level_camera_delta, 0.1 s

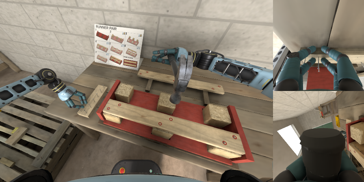R 99 255 435, -98 -2 20, -8 95 -32, 0, tips 19 23 127, 19 33 141, -19 9 139, -19 -10 140. L -329 511 316, 46 87 -15, 30 0 96, 12, tips 19 14 131, 19 -14 131, -19 -15 131, -19 15 131. Base. Head 0 50. Camera 511, 0 77 63, 100 0 0

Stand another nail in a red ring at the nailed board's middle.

R500499500495500499500t500531465i500441481m500493498r500500500 L500499499500500500499t500500500i500500500m500500499r500500499 B500500500 E500500
